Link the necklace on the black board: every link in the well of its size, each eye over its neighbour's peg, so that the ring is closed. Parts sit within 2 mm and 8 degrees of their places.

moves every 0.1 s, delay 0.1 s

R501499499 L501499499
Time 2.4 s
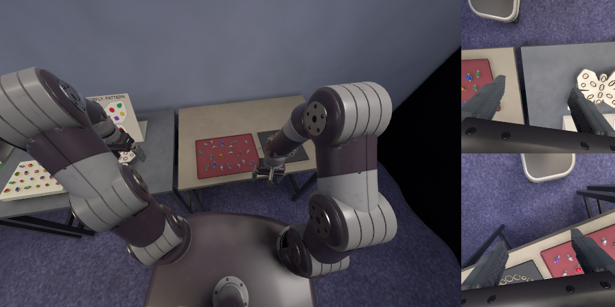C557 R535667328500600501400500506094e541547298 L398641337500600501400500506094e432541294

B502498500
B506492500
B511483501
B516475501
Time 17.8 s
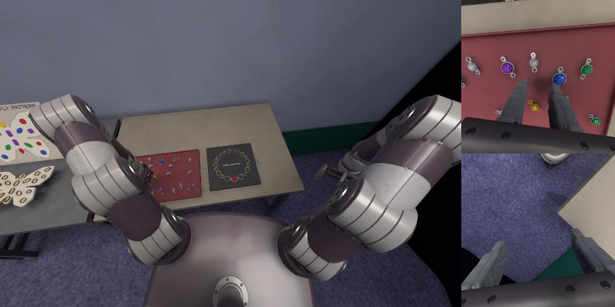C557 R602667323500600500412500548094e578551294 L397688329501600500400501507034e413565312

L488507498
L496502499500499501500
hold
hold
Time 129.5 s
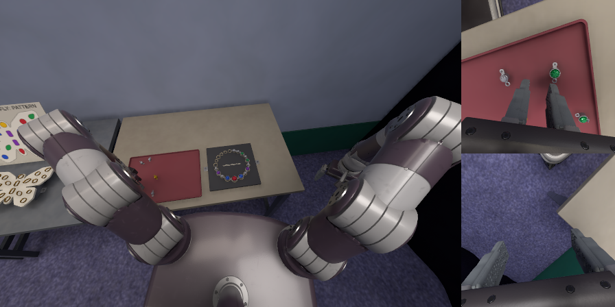C557 R602668323500600500412500548094e578552294 L386688324501600500404501528027e409569304

L489506496500492502500
L497502498
hold
L501499500500500500500
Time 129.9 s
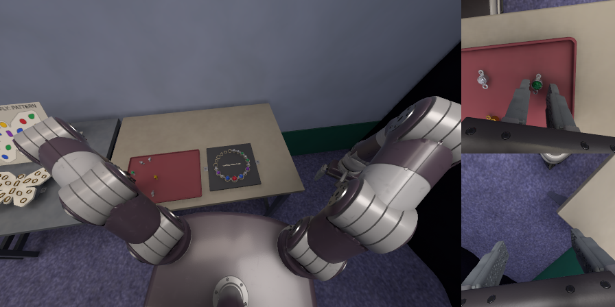C557 R602668323500600500412500548094e578552294 L380691322500600500401500513027e405572303

hold
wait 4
L501499499
hold
hold
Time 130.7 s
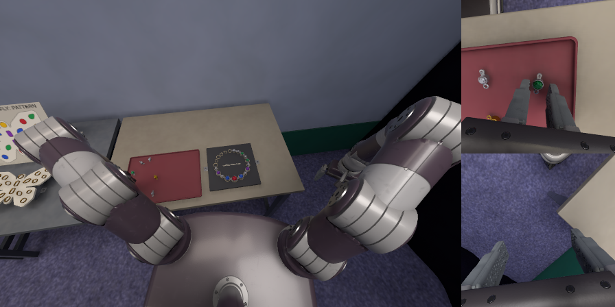C557 R602668323500600500412500548094e578552294 L381691322500600500401500513027e405572304

hold
L501504499
L501509499
L500510499
L500508499
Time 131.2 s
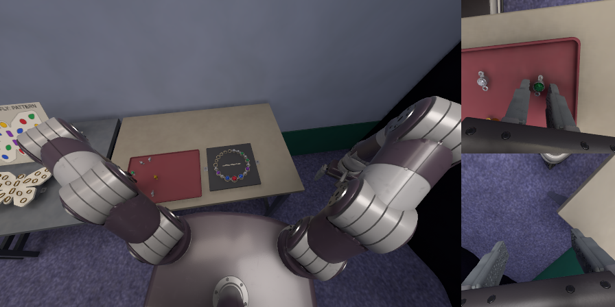C557 R602668323500600500412500548094e578552294 L381694322500600500401500513027e405574304

L501505499
L501502499
L500500499
hold
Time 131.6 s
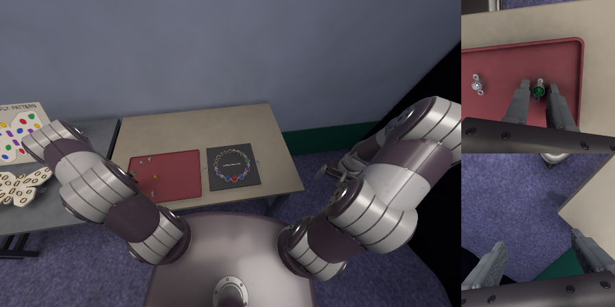C557 R602668323500600500412500548094e578552294 L381696322500600500401500513027e404576305

L500499499500500500488
hold
hold
hold
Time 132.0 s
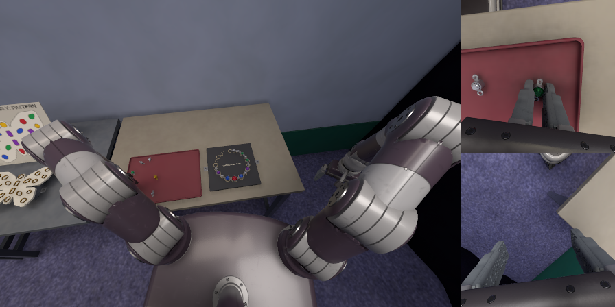C557 R602668323500600500412500548094e578552294 L381696322500600500401500513017e404576305

hold
L500499499500500500497
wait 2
L501491499
L502483500500501500500
L507481502500506500500
L515483505500513500496
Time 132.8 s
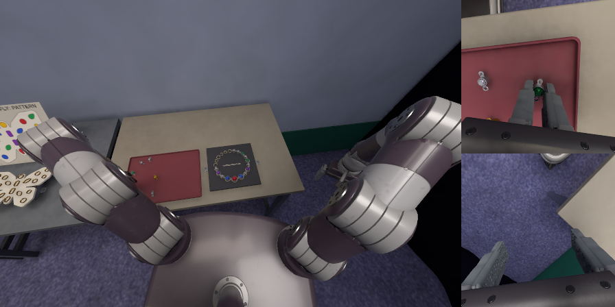C557 R602668323500600500412500548094e578552294 L382692323500600500401500515017e405573304

L527487510500524500500
L537491514500533500500
L546494517501540499505
L552497519501545499500
